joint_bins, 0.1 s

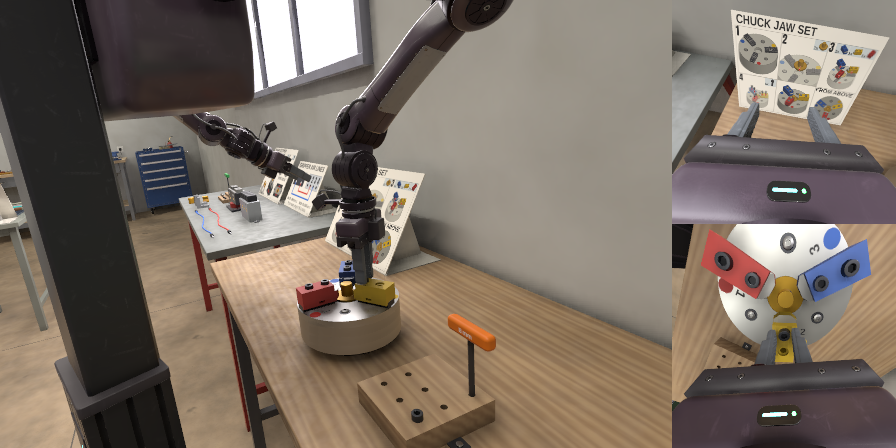R joints 81 19 -128 104 -51 -18 -118, 333 -76 921, 0 0 -100, 94 34 0, 22. L joints 87 82 -132 106 11 -14 -95, 540 373 1060, 81 -15 -57, -18 -98 0, 70. Torso joints 936. Base. Camera -198 -628 1232, 63 73 -26, 74 -67 -10

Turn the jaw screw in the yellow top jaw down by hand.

128 128 128 128 128 128 128 17 128 128 128 128 128 128 128 162 128 128 128 128
